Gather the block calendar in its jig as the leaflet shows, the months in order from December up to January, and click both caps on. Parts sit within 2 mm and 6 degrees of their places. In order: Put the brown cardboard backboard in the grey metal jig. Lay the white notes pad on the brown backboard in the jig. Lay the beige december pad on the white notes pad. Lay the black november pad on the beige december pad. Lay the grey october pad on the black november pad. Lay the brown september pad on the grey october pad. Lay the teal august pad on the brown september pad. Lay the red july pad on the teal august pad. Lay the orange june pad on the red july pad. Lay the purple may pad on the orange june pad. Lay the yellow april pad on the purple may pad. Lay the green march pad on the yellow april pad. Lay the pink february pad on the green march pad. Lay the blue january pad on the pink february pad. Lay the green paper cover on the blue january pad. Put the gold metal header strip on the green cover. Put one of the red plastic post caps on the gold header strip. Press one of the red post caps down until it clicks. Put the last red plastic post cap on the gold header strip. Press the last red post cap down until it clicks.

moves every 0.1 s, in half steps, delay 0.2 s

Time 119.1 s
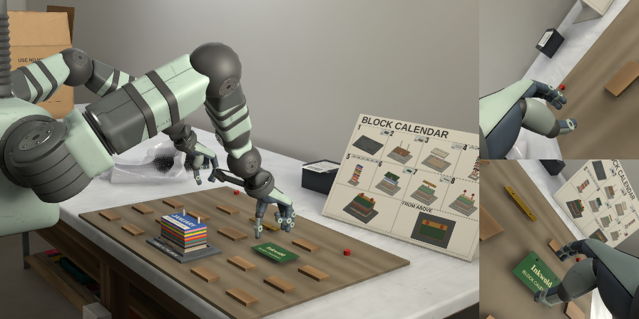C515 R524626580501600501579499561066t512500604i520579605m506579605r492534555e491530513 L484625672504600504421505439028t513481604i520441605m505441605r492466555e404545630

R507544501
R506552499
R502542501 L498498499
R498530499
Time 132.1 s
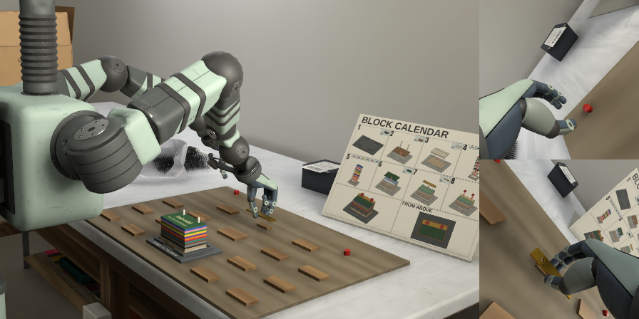C515 R518629620501600501579498561014t513525604i520552605m505551605r492534552e492537551 L501627693505600504421506439029t512481604i520440605m505440605r492466556e423549643

R431464429r500500498
R433464427e491454465
R433468427
R431474426t500511497r500501498
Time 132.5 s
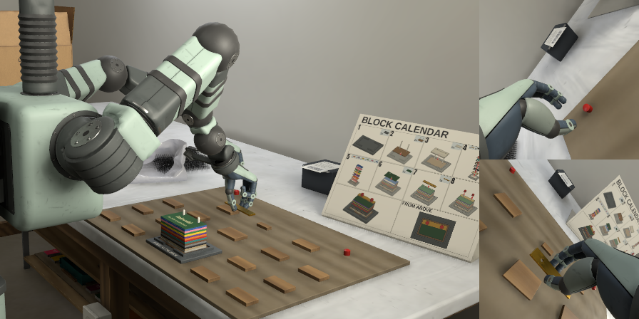C515 R504620606501600502579498561014t513525604i520551605m505551605r492534550e490523544 L501626693505600504421506439029t512481604i520440605m505440605r492466556e423550643

R430484427
R435492431
R446498443
R461500459r500501499
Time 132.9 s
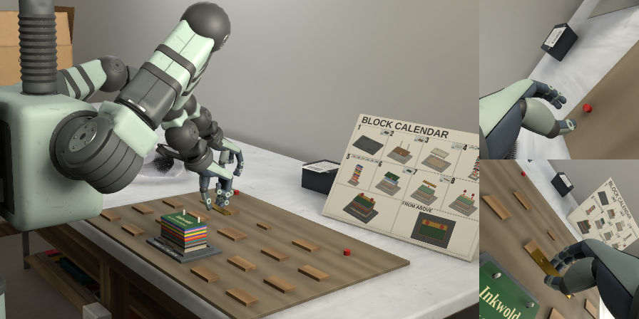C515 R490615591501600502579498561014t512525604i520551605m505551605r492535548e486514538 L501626693505600504421506439029t512481604i520440605m505440605r492466556e423550643

R480500477
hold
hold
hold
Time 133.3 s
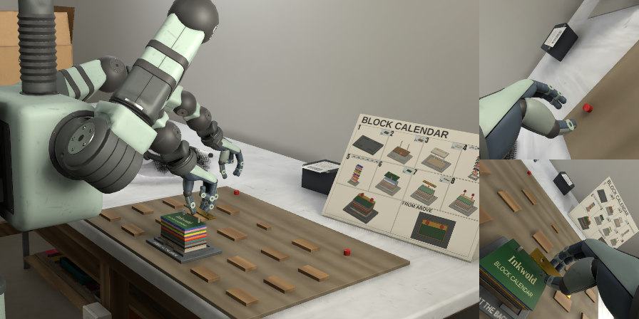C515 R483615584501600502579498561014t512525604i520551605m505551605r492536547e481511538 L501626693505600504421506439029t512481604i520440605m505440605r492466556e423550643

hold
hold
R496500499
hold
hold
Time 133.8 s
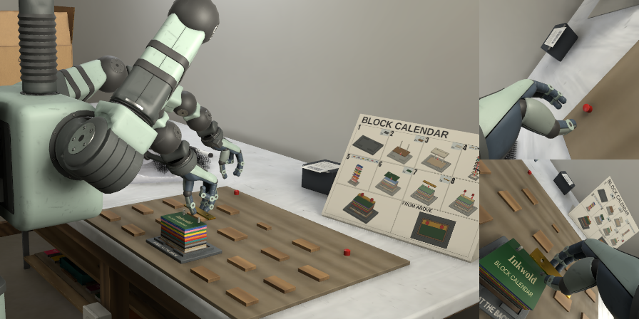C515 R483615584501600502579499561014t512525604i520551605m505551605r492536547e481511538 L501626693505600504421506439029t512481604i520440605m505440605r492466556e423550643

hold
R488500516500502497500
R479502534497502495500
R474504536497500495500
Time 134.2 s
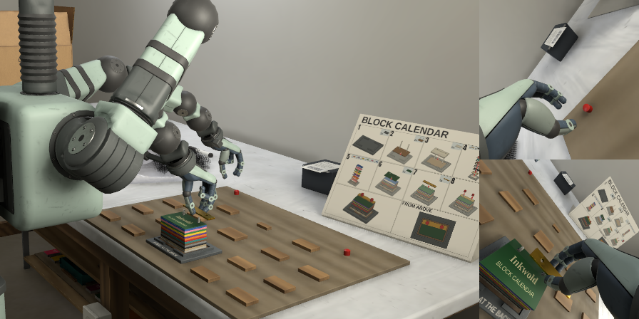C515 R482616584501600501579499561014t512525604i520551605m505551605r492536547e480511539 L501626693505600504421506439029t512481604i520440605m505440605r492466556e423550643

R480506525
R490508510
R497510500
R500510497
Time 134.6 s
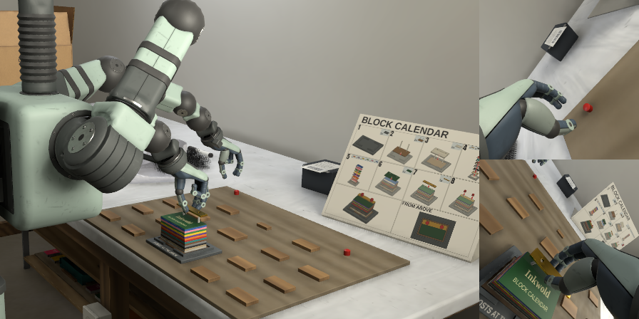C515 R478617591503600499579498561014t512525604i520551605m505551605r492536547e474513545 L501627693505600504421506439029t512481604i520440605m505440605r492466556e423550643

R500512497
R500508497
R500504497t500508498i500496499m500495498
R497504498t500503500i500499500m500498500
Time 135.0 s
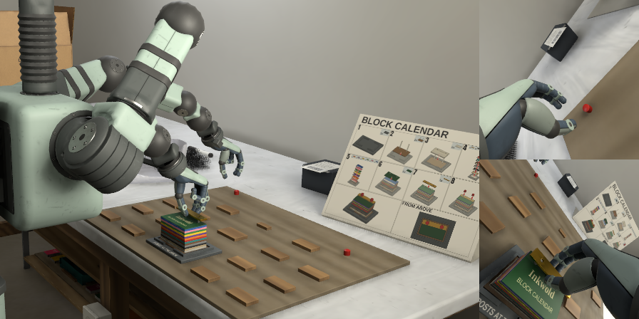C515 R478620591503600500579498561014t512525604i520551605m505551605r492536547e474515547 L501626693505600504421506439029t512481604i520440605m505440605r492466556e423550643

R494504498t500499500i500501500m500501500
R497502498
Rt500499500i500501500
Rt500499500i500501500m500501500
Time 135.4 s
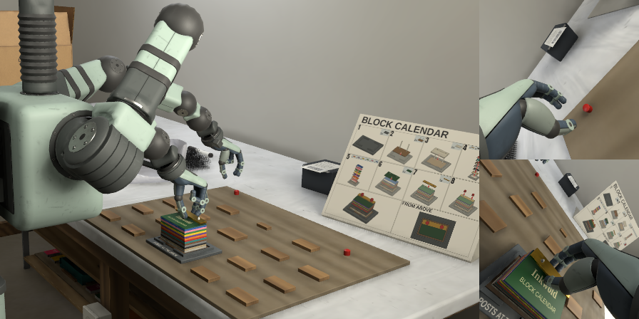C515 R477620591503600500579498561016t512524605i520553605m505553606r492536547e473516548 L501626693505600504421506439029t512481604i520440605m505440605r492466556e423550643

Rt500496500i500503500m500503500
Rt501493500i500505500m500507500r500499502
Ri500505500m500506500r500499504
Rt501493500r500500505
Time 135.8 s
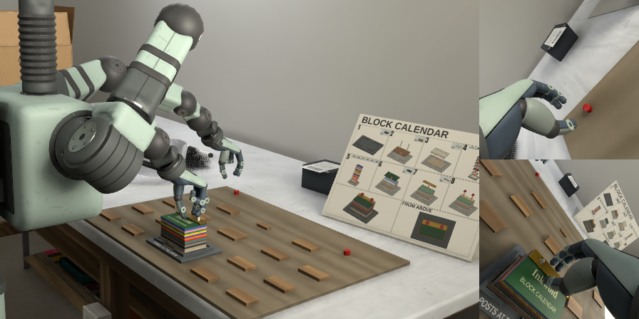C515 R477621591503600500579498561019t512523604i520555605m505555606r492536547e473516548 L501626693505600504421506439029t512481604i520440605m505440605r492466556e423550643

R500498497t501495500m500501500r500499505 L501498496
R511480496t501496500i500501500r500499504 L511506489
R525460494r500499503 L520516480
R560466488503500500500t500502501e553486448 L523524480
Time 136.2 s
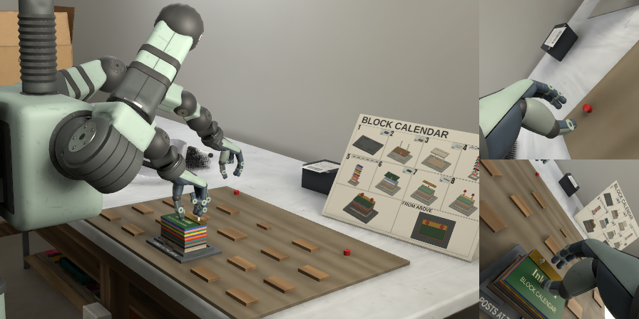C515 R477621591503600500579498561030t513517604i520559605m505560606r492535552e474516548 L501627693505600504421506439029t512481604i520440605m505440605r492466556e423550643

R594486484t500504501r500500501 L518530484
R612504483r500500501 L509534492
R615510483 L502534497t500499500i500501500m500501500
R612512483503500500500 L497526498t500495500i500504500m500505500
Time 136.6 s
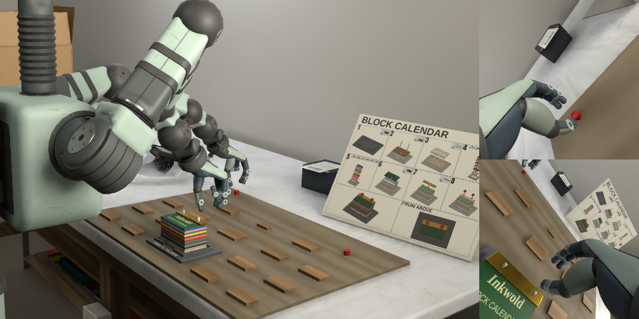C515 R492615590503600501579497561030t513518605i520559605m505560606r492534555e483513539 L506632690504600504421506439029t512481604i520440605m505440605r492466556e427554641

R610514482 L497512498
R613514482 L497504498t500495500i500504500m500505500
R613514482501498498500 Lt500496500i500504500m500505500
R612516483 Lt500496500i500504500m500505500
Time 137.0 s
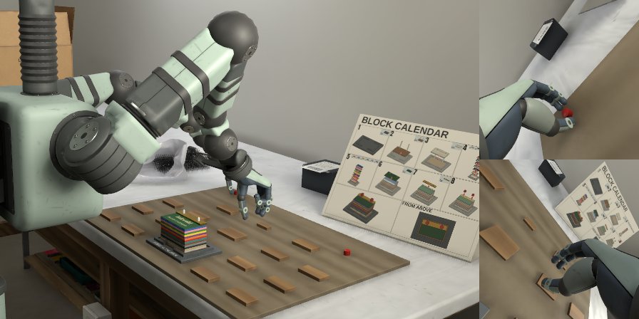C515 R516618587503600501579496561028t513519605i520559605m505560606r492534555e498518527 L506637690505600504421506439021t513477604i520443605m505444605r492466556e428558641

R611516485503500500500 Lt500496500i500504500m500505500
R611516485503500500500 Lt500496500i500504500m500505500
R611514485 Lt500499500i500504500m500501500
R611514485 Lt500501500i500505500
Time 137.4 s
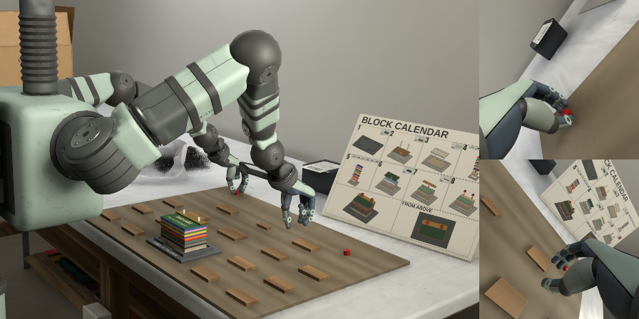C515 R540622584504600502579496561028t513519605i520559605m505560606r492534555e507525517 L506637690505600504421506439012t513473605i520448605m505449605r492466556e428558641

R605512486502500497500 Li500505500
R587510487 Li500505500
R564506489 L497498498t500496499i500501499m500502499
R535502494 Lt500492498i500501499m500503499r500500498
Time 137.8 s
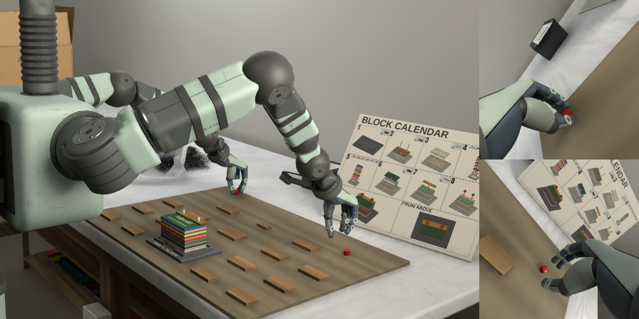C515 R564625581505600503579494561028t513519605i520559605m505560606r492534555e513533515 L506637690505600504421506439011t513475605i520453606m505450606r492466556e428558641

Lt501493498i500500499
Lr500500497
R496498499 Lt500496499i499502500
Lr500500498
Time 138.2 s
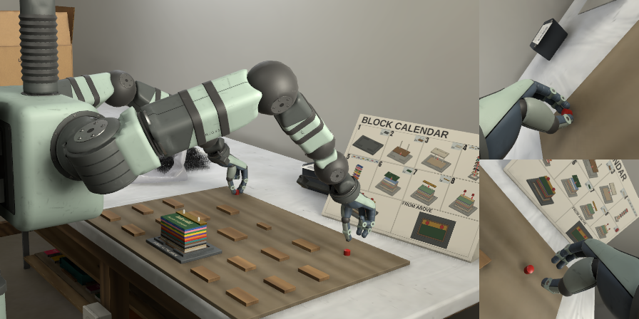C515 R570626580505600503579494561028t513519605i520559605m505560606r492534555e515537515 L506637690505600504421506439009t513472604i520453605m506450606r492466554e428558641

hold
L497488495
L495464491
L487450475
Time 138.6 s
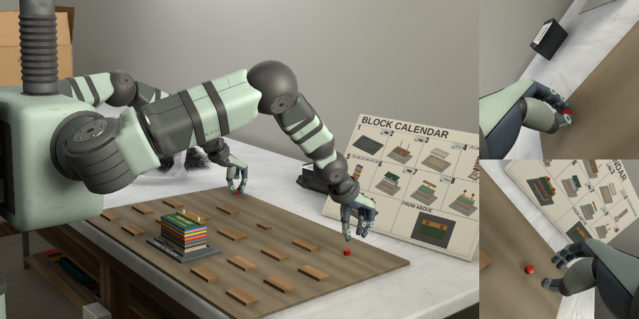C515 R570626580505600503579494561028t513519605i520559605m505560606r492534555e515537515 L506637690505600504421506439009t513473604i520453606m506450606r492466552e428558641

L476452440
L466464410
L460472398
L459478397t500494499i500502499m500504499r500499499
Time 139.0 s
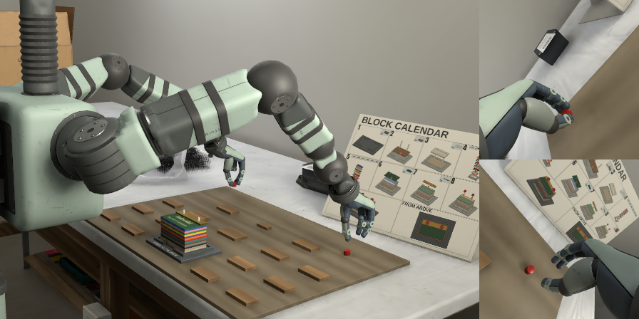C515 R570626580505600503579494561028t513519605i520559605m505560606r492534555e515537515 L503629681505600504421506439009t513473604i520453606m506450606r492466552e424548642

L459478397499502502500m500504498r500499498e477456494
L460478398e482462491
L460480398i499502499e490462484
L460480395t500493498r500500499e499464479
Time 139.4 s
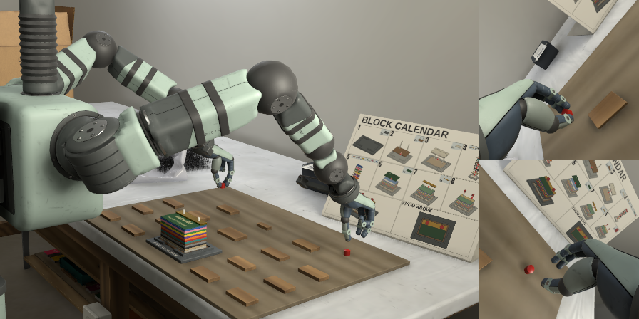C515 R570626580505600503579494561028t513519605i520559605m505560606r492534555e515537515 L495624660505600504420506440009t513473605i520453605m506450605r492465550e416535642

L459478397e505466474
L460478398e512466469
L460480398
L459480397t500495498i500502499
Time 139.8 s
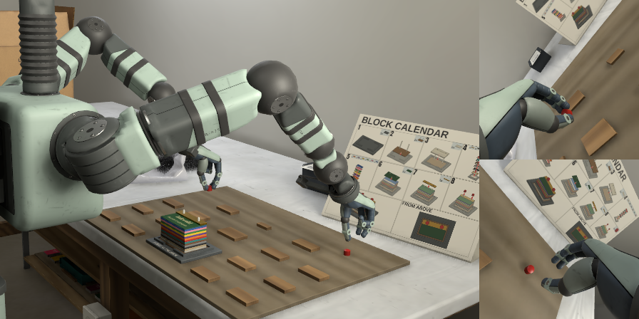C515 R570626580505600503579494561028t513519605i520559605m505560606r492534555e515537515 L487620641505600504420506440008t513472605i519453605m506450605r492465549e415526638

L459484397
L460488398t500494498
L459494400t500494499
L463498410t500496499i500501500m499503499
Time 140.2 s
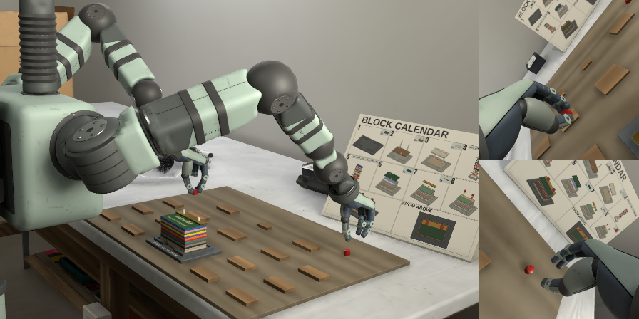C515 R570626580505600503579494561028t513519605i520559605m505560606r492534555e515537515 L478616617505600504420506440009t513473604i520453605m506450605r492465549e419518627

L471500429r500500501
L480500454e520498458
L490500480500498500500e510502485
hold
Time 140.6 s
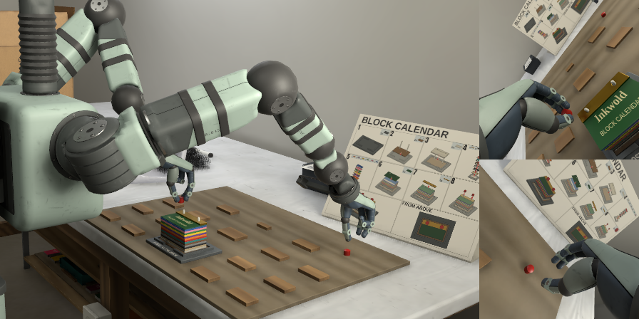C515 R570626579505600504579494561028t513519605i520559605m505560606r492534555e515537515 L472615600504600504420506440009t513473604i520453605m505450605r492465549e427513611

L497498500
hold
L502500494
L512500484
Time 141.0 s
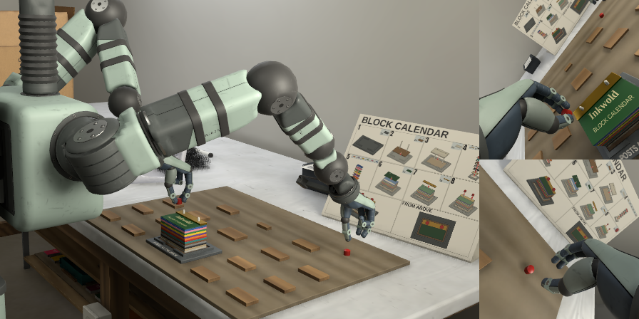C515 R570626580505600503579494561028t513519605i520559605m505560606r492534555e515537515 L471615599504600504421506439009t513473604i520453605m505450605r492465550e428513609

L516502480
L514506483
L506508489
L501506496
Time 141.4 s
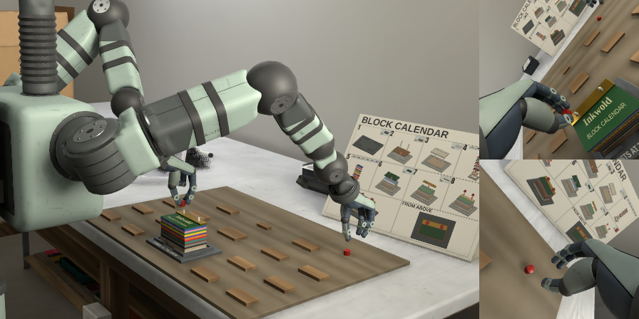C515 R570626579505600503579494561028t513519605i520559605m505560606r492534555e515537515 L474616596504600504421506440009t513473604i520453605m505450605r492465550e430513606

L497506500
L497510500
L498510499
L504508498
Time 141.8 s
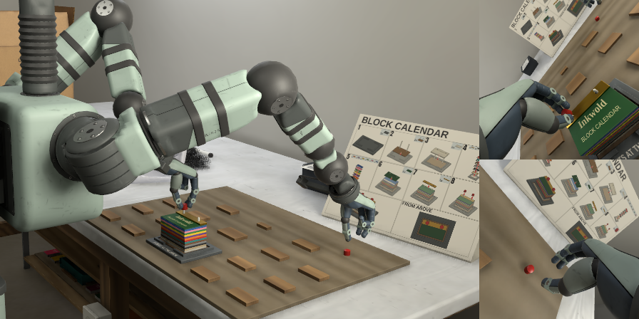C515 R570626580505600503579494561028t513519605i520559605m505560606r492534555e515537515 L475617595504600504421506439009t513473604i520453605m505450605r492465550e432514605

L506504499
L505502497
Lt500497500m500501500
L497500500t500499500m500499500
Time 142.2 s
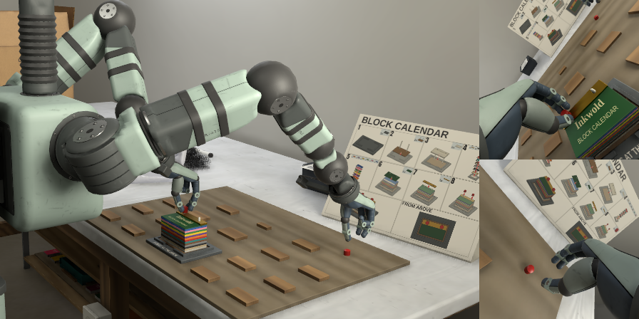C515 R570626580505600503579494561028t513519605i520559605m505560606r492534555e515537515 L476619595504600504421506439009t513473604i520454605m505450605r492465550e434516604

L493500502t501500500i500499500
Lt500501500i500498500m500499500
Lm500499500
Lt500502500i500497500m500498500
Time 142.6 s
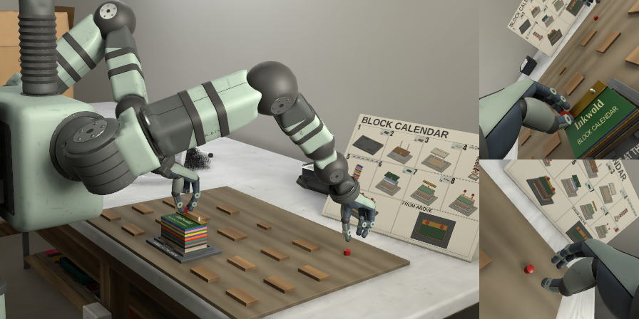C515 R570626579505600503579494561028t513519605i520559605m505560606r492534555e515537515 L476619595504600504421506439010t513474605i520454605m505449605r492465550e434516604

Lt500505499i500495500m500495500
Li500492500r500501502
Lt500503500r500501504
L494500501t500500501r500501504
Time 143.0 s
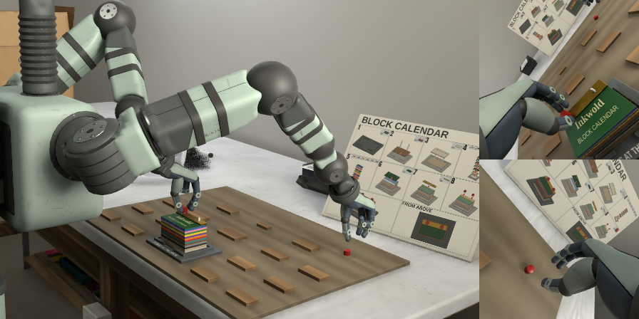C515 R570626580505600503579494561028t513519605i520559605m505560606r492534555e515537515 L475619595504600504421506439014t513476605i520451605m505447605r492465550e434516604

Lr500500503
L496498502t500499500
Lr500500501
hold
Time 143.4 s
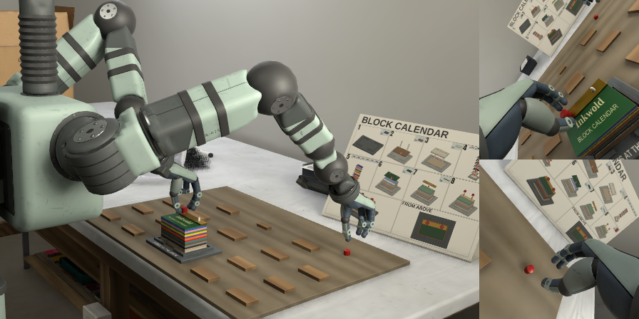C515 R570626580505600503579494561028t513519605i520559605m505560606r492534555e515537515 L475619595504600504421506440022t513478605i520444605m505444605r492466554e434516604

hold
L497490500
L497480500
L500476503
L505478509
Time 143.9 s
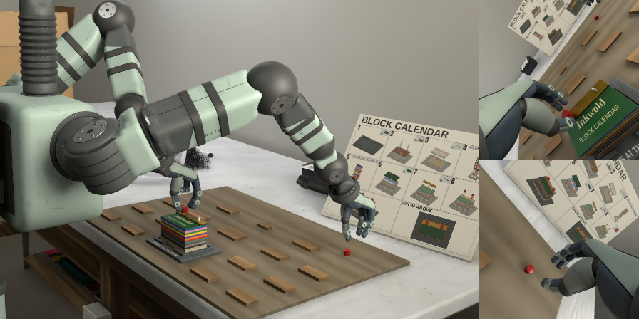C515 R570626580505600503579494561028t513519605i520559605m505560606r492534555e515537515 L475618595504600504421506439021t513478604i520444605m505444605r492466555e433516604

L510488513
L512498514
L508506509
L503508502
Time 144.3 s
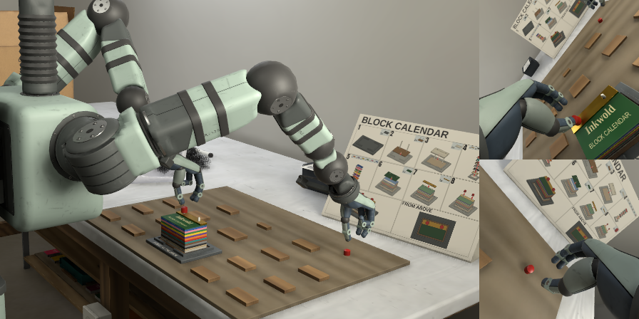C515 R570626580505600503579494561028t513519605i520559605m505560606r492534555e515537515 L477615597504600504421506440021t513478604i520444605m505444605r492466555e430513607

L498508499
L497508500
L496508502
L496512502
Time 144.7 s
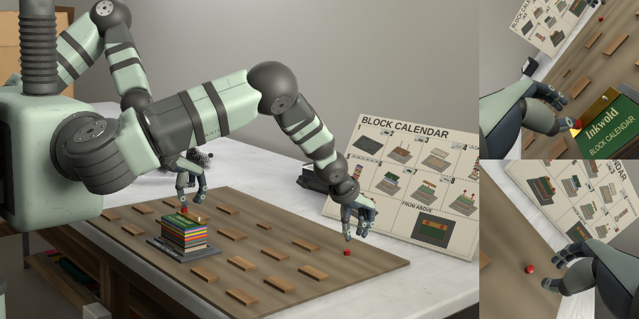C515 R570626579505600503579494561028t513519605i520559605m505560606r492534555e515537515 L478616598504600504421506440021t513478604i520444605m505444605r492466555e431515607

hold
hold
hold
R492510514502500501500 L492486514t499505501i500496501m500496500
R484522523 L485466532t499510501i500492501m500492500
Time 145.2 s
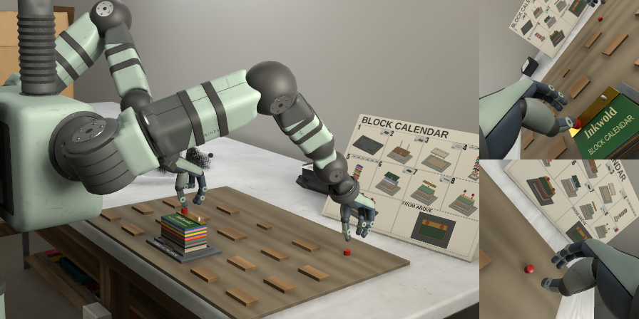C515 R570626579505600504579494561028t513519605i520559605m505560606r492534555e515537515 L478617597504600504421506440021t513477604i520444605m505444605r492466555e431515608

R483528522 L474460563500500500500t499512500i500489500m500489500e434482568
R487528513501500498500 L461466589499500502500t500511500i500489500m500489500
R492532507 L456474602498500503500t500511500i500489500m500489500
R496534502t499503500i500498500m500498500 L456476605498500503500t500511500i500489500m500489500
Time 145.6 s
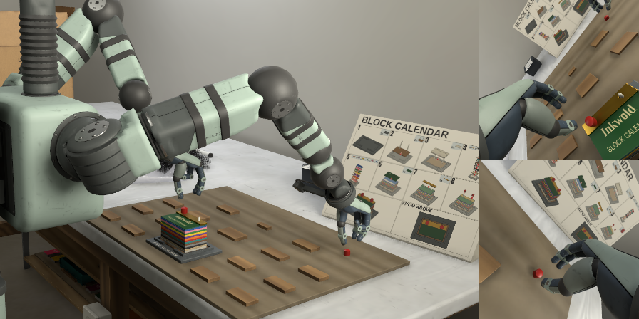C515 R568630583504600504579494561028t513519605i520559605m505560606r492534555e515540518 L476611605504600504421506439035t512485605i520437606m505437605r492466555e423512615

R498526499t499507500i500495500m500494500 L457476604498500503500t500511500i500489500m500488500
R498512499 L458474602t500511500i500488500m500488500
R498502499t500506500i500495500m500494500 L460474600497500500500t501511499i500489499m500488500
Rt500508499i500495500m500494500 L460476596496500502500t501509498i500492498m500491499e399542545
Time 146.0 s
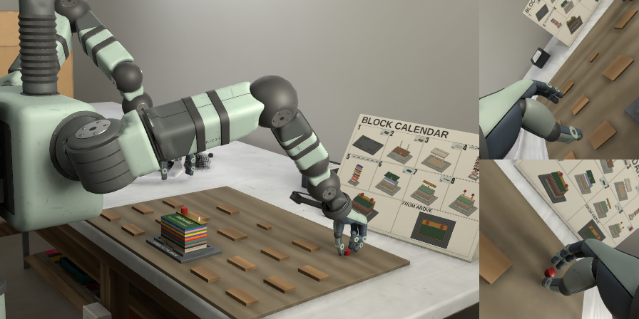C515 R567637584505600505579494561024t513522605i520558605m505558606r492534555e516544520 L467606626502600502421503439062t512498605i520423606m505423606r492466555e401514633

Rt500508499i500495500m500494500 L467482581m500494500e424538532
Rt500508499i500495500m500494500e504510498 L476486560t500503499
Rt501504499i500494500m500498499 L489490530
Rt501502499i500494500 L497496508502500501500
